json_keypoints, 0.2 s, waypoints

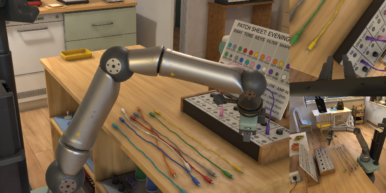R 549 -218 112, 34 31 -89, 62 64 45, 21. Base. Camera -234 -982 677, 45 80 -39, 87 -49 0
{"arm": {"points": [508.7, -254.2, 219.2, 536.4, -230.5, 103.1, 561.6, -204.5, 121.5]}, "base": [0.0, 0.0, 0.000]}

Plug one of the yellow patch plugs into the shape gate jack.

{"arm": {"points": [516.4, -286.9, 213.4, 527.3, -249.5, 98.1, 558.9, -229.9, 114.6]}}
